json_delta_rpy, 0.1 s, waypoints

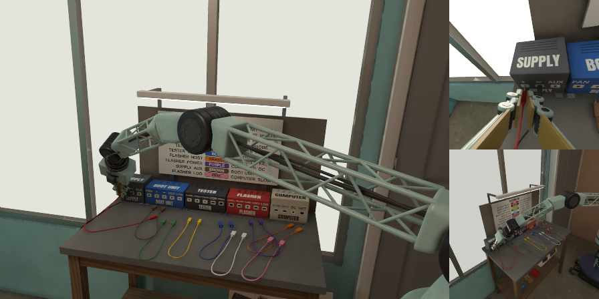R 1068 -733 72, 26 -57 -78, -95 0 -31, 11. Camera 386 554 694, 16 -94 -28, -98 -18 4

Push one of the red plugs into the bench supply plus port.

{"arm": {"position": {"x": 0.7, "y": -17.9, "z": 0.5}, "rotation": {"roll": -0.1, "pitch": 0.4, "yaw": -0.6}, "grip": 0.00}}
